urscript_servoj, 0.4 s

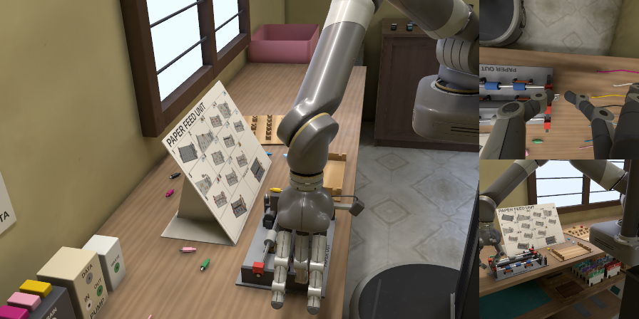R joints -50 50 22 85 -34 51 -32, 319 598 83, -1 10 -100, -13 99 10, 18, tips 0 -21 175, 30 124 158, 0 20 178, -30 125 157. Torso joints 783. Base. Camera 146 1275 686, 35 -81 -46, -93 -37 -6
servoj([-0.8809, 0.8804, 0.3868, 1.4804, -0.5876, 0.8911, -0.5664])
rq_move(225)
set_thumb([0.000, -0.021, 0.175])
set_index([0.030, 0.124, 0.158])
set_middle([0.000, 0.020, 0.178])
set_ring([-0.030, 0.125, 0.157])
set_torso([0.783])
set_base([0.000, 0.000, 0.0000])

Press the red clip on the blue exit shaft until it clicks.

servoj([-0.8873, 0.9159, 0.3790, 1.4717, -0.5896, 0.8605, -0.5536])
rq_move(220)
set_thumb([0.000, -0.024, 0.177])
set_index([0.030, 0.125, 0.157])
set_ring([-0.030, 0.124, 0.157])
set_torso([0.782])
